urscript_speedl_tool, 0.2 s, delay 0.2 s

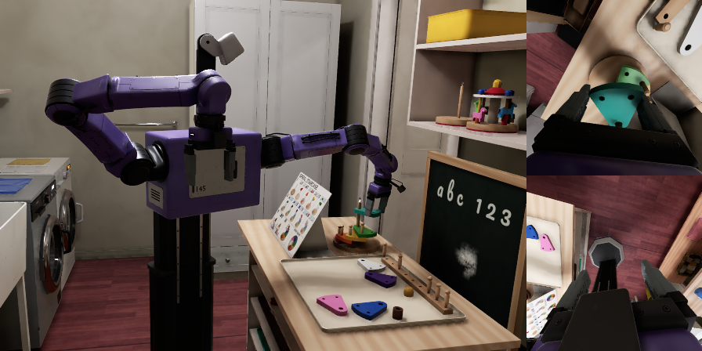R -120 246 1125, 0 100 0, -81 0 -59, 94. L 482 539 1913, -11 99 12, -76 0 -65, 82. Base. Camera 1505, 1 21 98, 100 -3 0

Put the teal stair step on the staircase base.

speedl(in_tool([0.000, 0.000, 0.000, 0.00, 0.00, 0.00]), a=5) # right
rq_move(0) # right
speedl(in_tool([0.010, 0.003, 0.068, -0.02, 0.04, 0.00]), a=5) # left
rq_move(59) # left
set_base([0.000, 0.000, 0.00])
